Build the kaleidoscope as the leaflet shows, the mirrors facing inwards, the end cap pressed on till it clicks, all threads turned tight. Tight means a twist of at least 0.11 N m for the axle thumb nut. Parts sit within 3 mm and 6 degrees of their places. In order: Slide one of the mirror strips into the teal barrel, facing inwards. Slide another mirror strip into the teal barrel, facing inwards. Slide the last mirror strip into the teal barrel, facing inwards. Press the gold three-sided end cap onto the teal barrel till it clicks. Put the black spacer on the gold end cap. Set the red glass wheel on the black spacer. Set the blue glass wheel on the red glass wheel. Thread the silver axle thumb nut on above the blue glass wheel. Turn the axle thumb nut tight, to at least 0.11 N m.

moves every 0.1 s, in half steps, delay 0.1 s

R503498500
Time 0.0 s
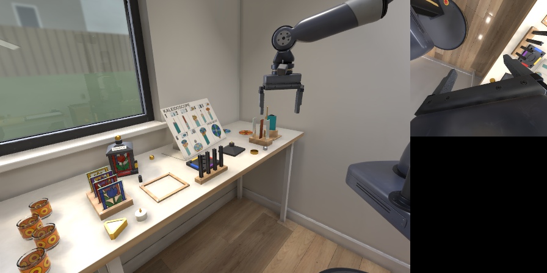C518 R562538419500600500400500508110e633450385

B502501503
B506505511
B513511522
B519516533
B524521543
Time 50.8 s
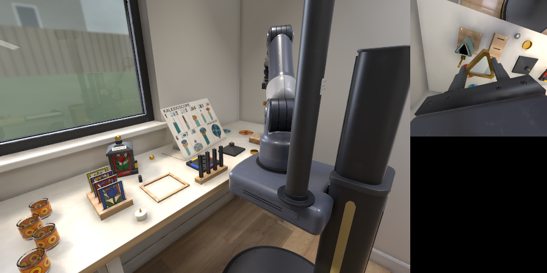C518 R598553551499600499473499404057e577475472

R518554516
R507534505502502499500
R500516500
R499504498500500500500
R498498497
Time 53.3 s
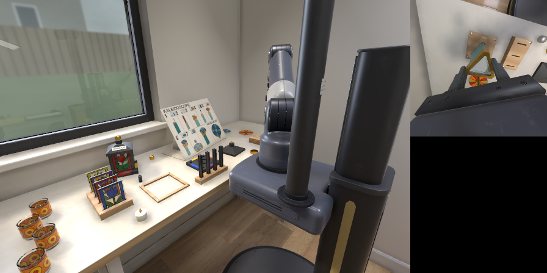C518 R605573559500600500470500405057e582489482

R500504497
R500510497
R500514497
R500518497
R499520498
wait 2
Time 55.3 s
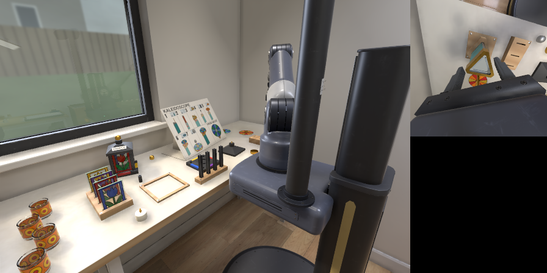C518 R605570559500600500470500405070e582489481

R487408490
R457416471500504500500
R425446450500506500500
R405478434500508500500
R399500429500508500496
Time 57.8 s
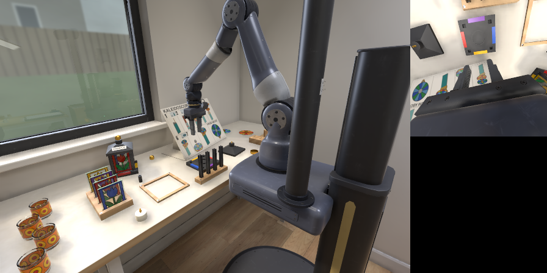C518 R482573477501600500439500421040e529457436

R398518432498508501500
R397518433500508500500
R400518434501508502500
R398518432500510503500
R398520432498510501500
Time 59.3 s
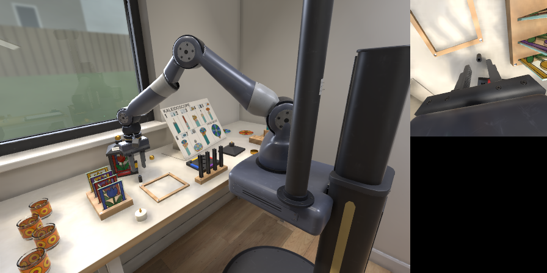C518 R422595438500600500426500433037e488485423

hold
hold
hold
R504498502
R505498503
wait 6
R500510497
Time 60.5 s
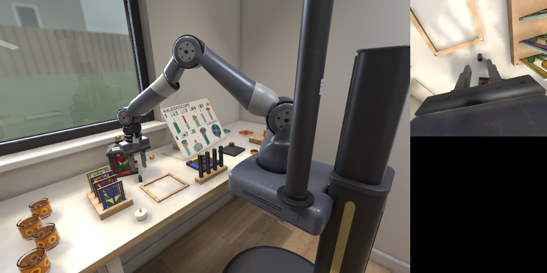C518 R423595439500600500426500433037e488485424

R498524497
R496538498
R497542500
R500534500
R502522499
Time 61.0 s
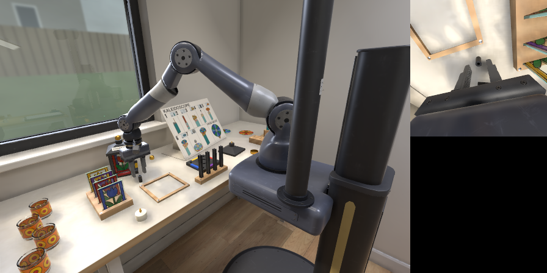C518 R422603439500600500426500433037e484490424

R504512499
hold
hold
R500498500500500500463
hold
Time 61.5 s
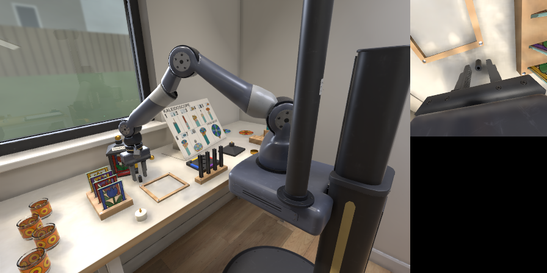C518 R422606438500600500426500433037e483492424

hold
hold
hold
hold
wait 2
R504480502
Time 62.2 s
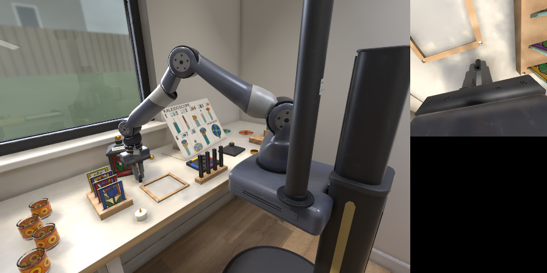C518 R421606438500600500426500433013e483492424

R508460501
R523430507501498502500
R541410513500496500500
R563400522500496500500
R577404526500496500500
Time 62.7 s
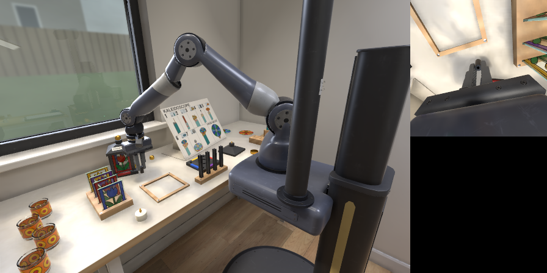C518 R426593440500600500427500432013e490481424

R585410530500494500500
R587414530499494498500
R592414532499494498500
R592416532500494497500
R593416531502494499500
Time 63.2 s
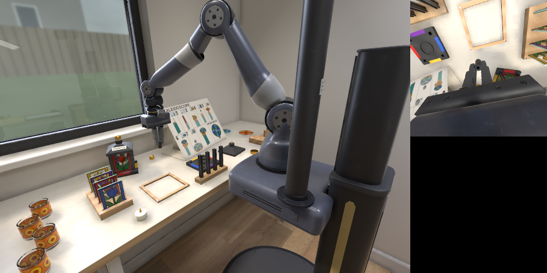C518 R448569448499600500431499428013e513461424

R590422531502494499500
R587436530499494498500
R574456526499494498500
R553478519
R533496512
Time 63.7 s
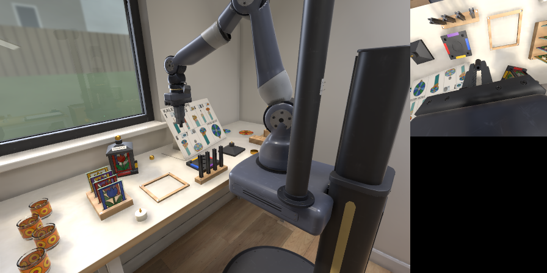C518 R471550455499600500435499424013e536450420

R516502508
hold
hold
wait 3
R500500500
R500502500
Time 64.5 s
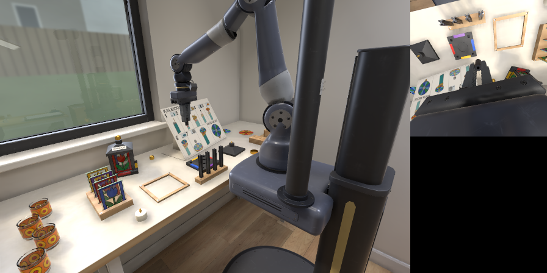C518 R476550457500600500435500424013e539450420

hold
hold
R503498500
B500499500
B500495498
B501487495
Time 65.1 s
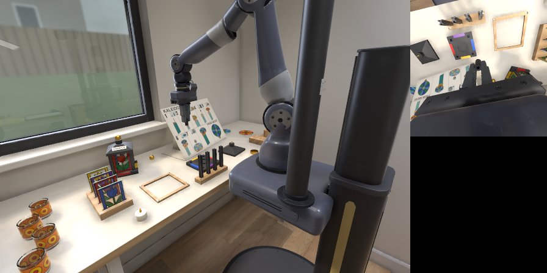C518 R476550457500600500435500424013e539450420

B502477492
B503468489
B503459486
B503452483
B503445481
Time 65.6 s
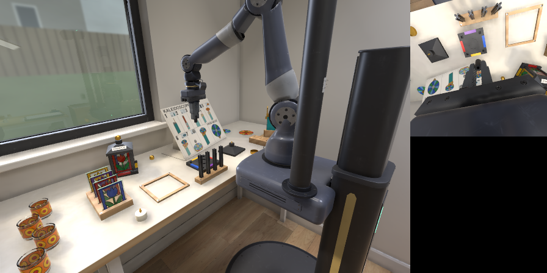C518 R487550470500600500432500426013e549450431

B504440479
B504435478
B504433477
B504431476
B504431475
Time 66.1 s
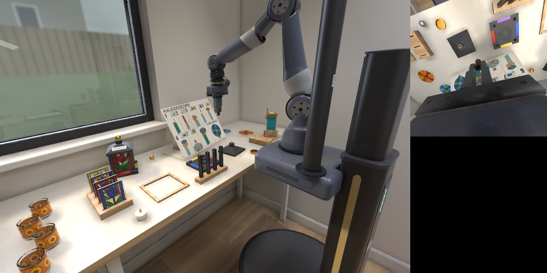C518 R517550500500600500427500432013e575450456

B504433476
B504436477
B504440479
B504444481
B503451483
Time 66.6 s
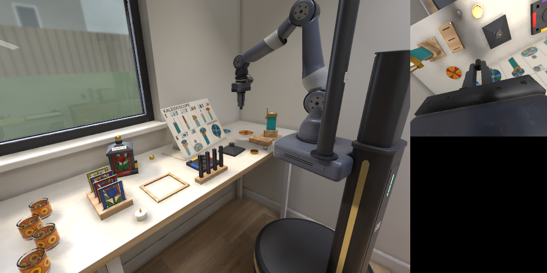C518 R552550530500600500421500439013e606450481

B503458485
B503467488
B502477492
B501486495
hold
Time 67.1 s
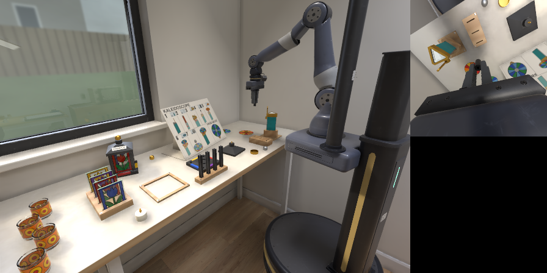C518 R573550546500600500418499443013e625450494

hold
hold
hold
hold
R517496512500498500500
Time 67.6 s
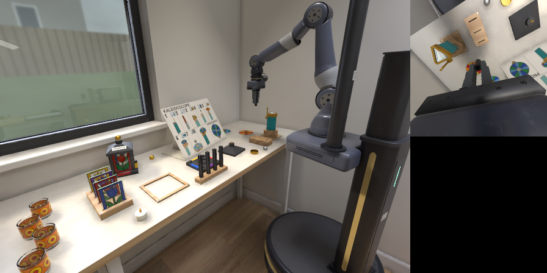C518 R574550546500600500418500443013e626450495

R537494524500494500500
R566490545500490500500
R587490562500486500500
R590498566500486500500
R576510555502488499500
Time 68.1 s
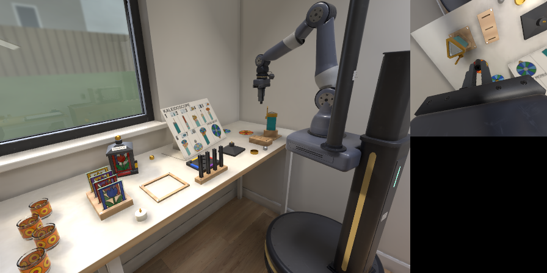C518 R587549556499600499422499437013e630449496

R550520535
R524524514502496499500
R508516504
R501506502
hold
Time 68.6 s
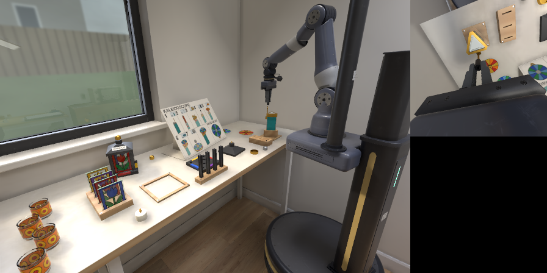C518 R599553564500600500426500432013e632450500

hold
hold
hold
R500498497
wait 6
R501502502
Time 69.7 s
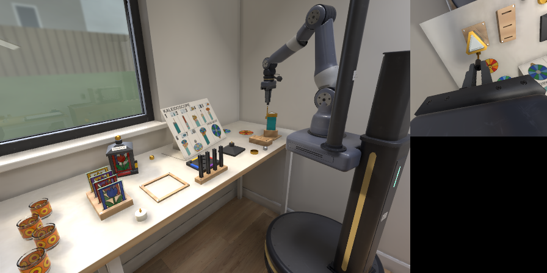C518 R598553564500600500426500432013e631450500

R500504503
R500508503
R500510500
R500510500
R500510500501500494500
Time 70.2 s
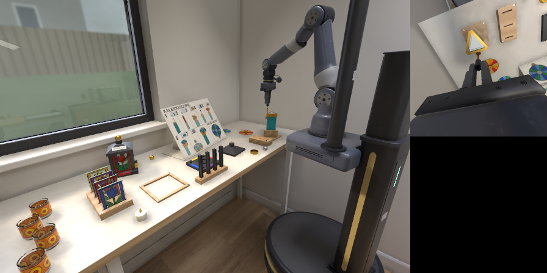C518 R598555564500600500426500432013e631451501

R500510500500500487500
R500508500
R502504499507500505500
R505502496512500516500
R506500498505500516500
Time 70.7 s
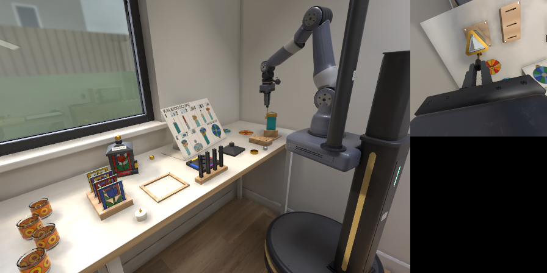C518 R598558564502600503426504433013e629451503

R504502502486500508500
R501504504478500502500
R498504501490500490500
R498502497505500481500
R499500496514500489500
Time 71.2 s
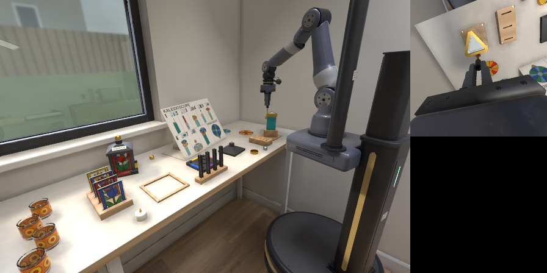C518 R598558564501600496426498433013e630452505

R503500498516500508500
R506500498512500516500
R503504500499500508500
R500508500489500499500
R500506500491500495500
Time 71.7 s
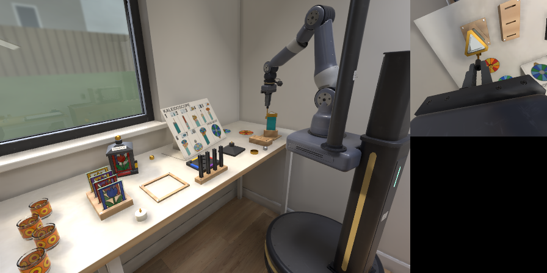C518 R598559564498600503426501433013e631451501

hold
hold
R502512499
R502528499
R502544499
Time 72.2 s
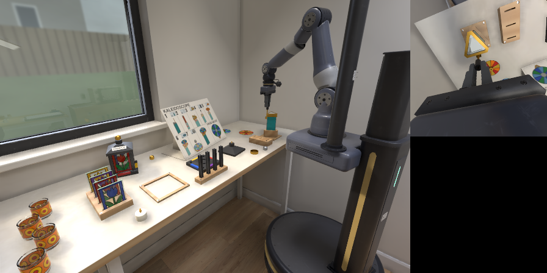C518 R598562564500600500426500433013e629452504

R502550499
R502542499
R502526499
R502512499
R503506500498500501511
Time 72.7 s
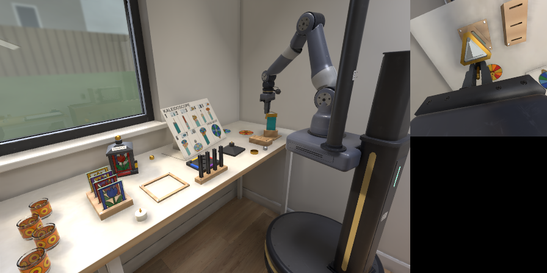C518 R598572564500600500426500433013e626454510

hold
R500498500500500500500
hold
hold
hold
